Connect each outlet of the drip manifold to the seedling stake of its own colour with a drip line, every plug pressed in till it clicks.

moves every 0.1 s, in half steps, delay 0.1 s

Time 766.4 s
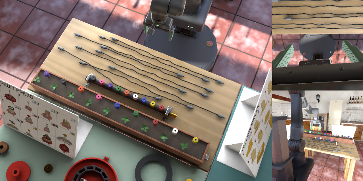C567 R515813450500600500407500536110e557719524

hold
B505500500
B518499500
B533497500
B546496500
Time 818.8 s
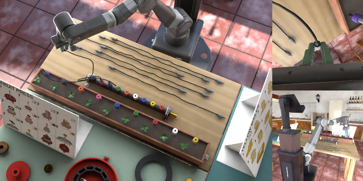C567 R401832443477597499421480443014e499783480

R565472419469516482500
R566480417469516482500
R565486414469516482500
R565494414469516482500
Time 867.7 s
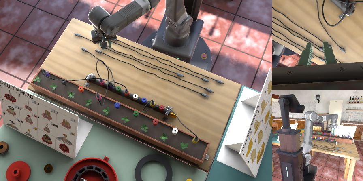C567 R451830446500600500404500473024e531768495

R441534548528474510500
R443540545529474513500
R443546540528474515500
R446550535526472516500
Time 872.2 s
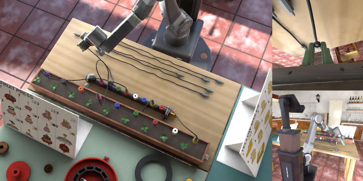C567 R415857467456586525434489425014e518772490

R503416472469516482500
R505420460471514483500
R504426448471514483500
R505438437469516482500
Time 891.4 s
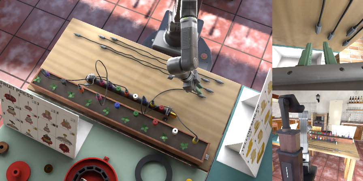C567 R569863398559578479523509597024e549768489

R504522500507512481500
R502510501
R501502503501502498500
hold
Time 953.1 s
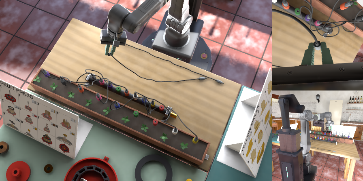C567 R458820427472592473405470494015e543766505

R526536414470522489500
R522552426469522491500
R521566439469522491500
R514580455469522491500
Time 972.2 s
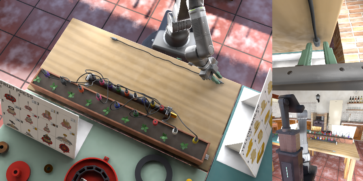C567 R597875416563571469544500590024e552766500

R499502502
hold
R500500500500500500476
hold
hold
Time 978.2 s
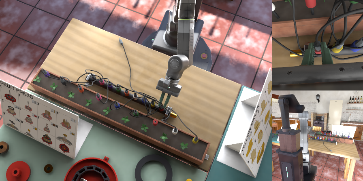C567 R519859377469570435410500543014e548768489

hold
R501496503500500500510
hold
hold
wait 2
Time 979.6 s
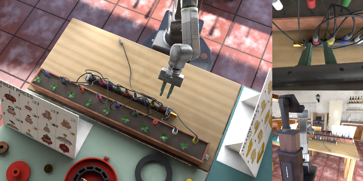C567 R522843389472578444408495539024e549765509

R480436586539484498500
R467450591538484497500
R458464595537486499500
R449476598536486500500
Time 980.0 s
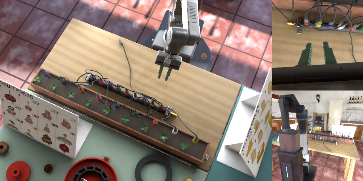C567 R517830407479590463404488525024e550766519

R445484598538486501500
R442494598538488500500
R440502598538488500500
R440510595537486499500
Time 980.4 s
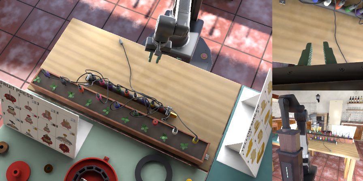C567 R506827428482597486402483510024e551766522

R439518592536486500500
R437526591538486501500
R436532589538486501500
R436542584538488500500
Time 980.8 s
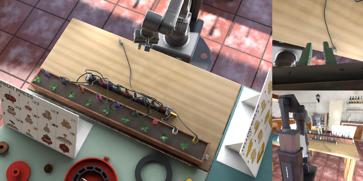C567 R495831445483598506402483496024e552766520

R437552578538488501500
R438562572538486501500
R440568568538486501500
R444576561538486501500
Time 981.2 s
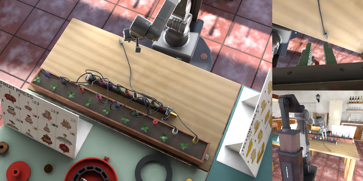C567 R482841462481594530403486482024e550765513

R447584554538486501500
R454584546538484501500
R462578539536484500500
R475564527531486500500
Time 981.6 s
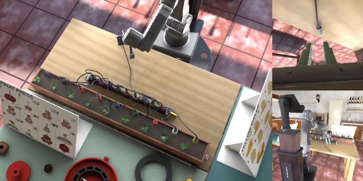C567 R471858473477582552405493469024e541766500

R485544517527490500500
R494524508518494500500
R498508504
R501500503502498501500
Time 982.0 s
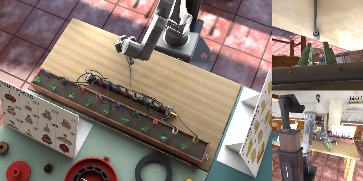C567 R467868477473571565408500461024e533769489

hold
hold
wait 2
R503498499
hold
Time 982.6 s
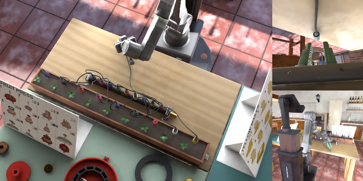C567 R467868477472570565408500460024e533769489

hold
hold
R497514510
R496530516500502500500
R495532513
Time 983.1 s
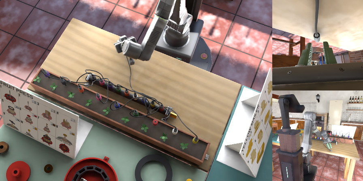C567 R467872479472570565408500461024e532769488

R498526508
R500516504
hold
hold
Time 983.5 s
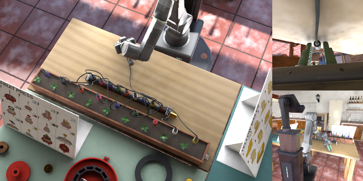C567 R466875480473570565408500461024e530770486

R502500501500500500476
hold
hold
R500500500
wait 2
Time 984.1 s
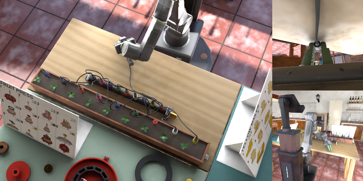C567 R466876480473570566408500461014e530770485

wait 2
R502482496491504500500
R505460491481508502500
R510434476474510502500
R518416457472512501500
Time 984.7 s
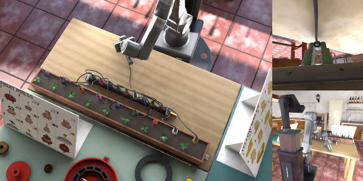C567 R466872479474575561407498464014e533769490

R521412441470512500500
R523418433470512500500
R527426426470512500500
R530430421470512500500
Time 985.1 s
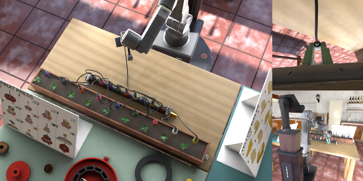C567 R470854467478586546404490473014e541766500

R530436416470512500500
R530444412469514500500
R532450408469514500500
R533456407469512500500
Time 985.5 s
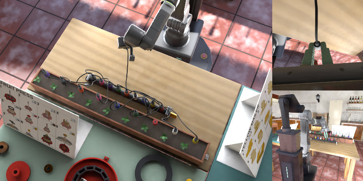C567 R477840449481594528402485485014e544766503

R534464405470512500500
R533468402470512502500
R535474399468512501500
R536478399469512500500
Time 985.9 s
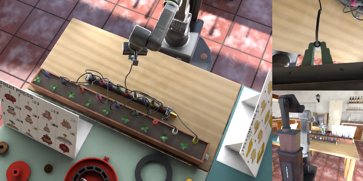C567 R484831428482598508402482498014e544766501

R535482399469512500500
R535486397468512501500
R535490397468512501500
R535494397468512501500
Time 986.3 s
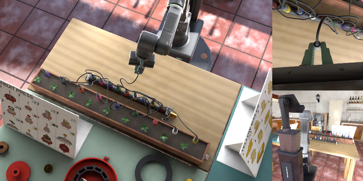C567 R492827406482597487402483511014e544767496

R534496396468512501500
R535498397470512502500
R535502397470512502500
R535506397468512501500
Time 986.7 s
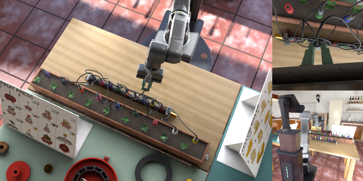C567 R500826384479592468404486524014e545768489

R534508396468512501500
R531516401468512501500
R525532421468512501500
R517546446470512502500
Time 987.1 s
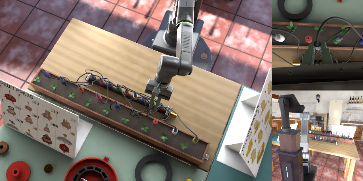C567 R508829359474581448407494537014e547771478

R508544475474510502500
R503534495479506501500
R501516503
hold
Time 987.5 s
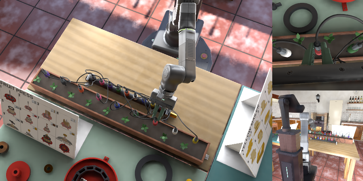C567 R510837354470572437410499543014e547771477

R499500502
hold
hold
hold
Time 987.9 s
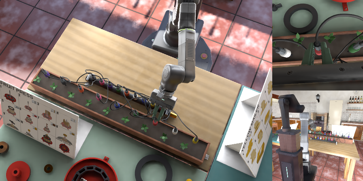C567 R510837354470571437410500543014e547771477

R498498504
hold
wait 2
R501504503497502501500
R501512503495500502500
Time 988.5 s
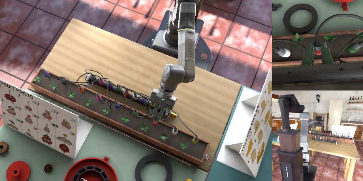C567 R510837354470571437410500543014e547771477

R501516503
R499516502
R499520502
R501524503
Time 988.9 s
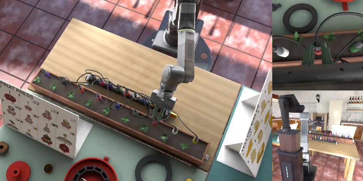C567 R510841354469569435410500543014e547771477

R498532504
R498536504
R499536502
hold
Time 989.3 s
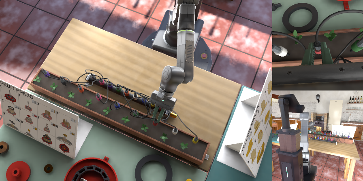C567 R510843354469567433410501543014e547771476

R498522504
R498514504
R498504504
R498496504
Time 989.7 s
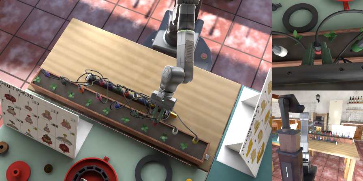C567 R510843354469568433410501543014e547771477

hold
R500494504
hold
hold
R500494504499502502510
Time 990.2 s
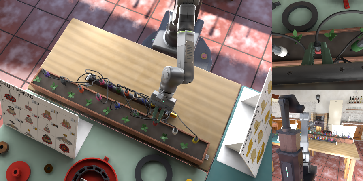C567 R510843354469569435410501543014e547771476

hold
R500494504500500500500
hold
R503492508
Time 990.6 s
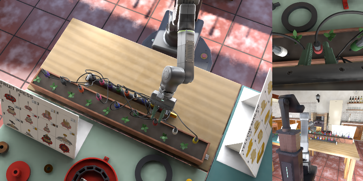C567 R510843354469569435410500544024e547771477

R507480522
R502458544500504500500
R490438567499508502500
R472432580499512502500
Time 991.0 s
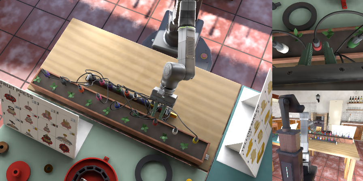C567 R511838359468569435410500544024e548770482

R451438583499514502500
R433450578499516502500
R422460577499516502500
R418468577497516501500
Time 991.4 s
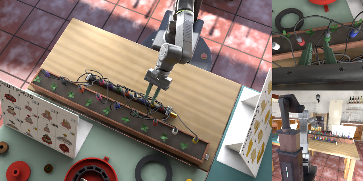C567 R499824378460568439416500554024e547766501

R415476578496516503500
R415482578498516504500
R416488576499516502500
R413492577499518502500
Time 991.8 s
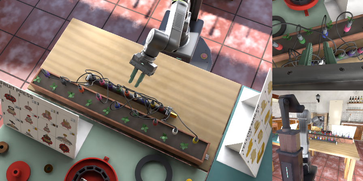C567 R483820392453566441422500562024e548765508

R413496577498518504500
R415496578498516504540
R415498578499516502540
R413502577499516502540
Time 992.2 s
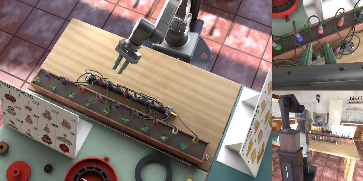C567 R464819409446565447430500571024e549765513

R413506577499516502540
R413508577499518502540
R413510577498518504540
R418512572498516504500
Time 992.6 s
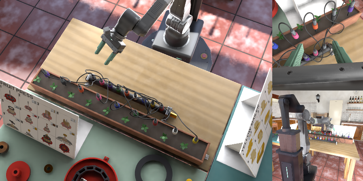C567 R445820425439564453439500579064e549765512

R427512563498516504500
R443508549499516502500
R463506533499512502500
R482504518499508502500
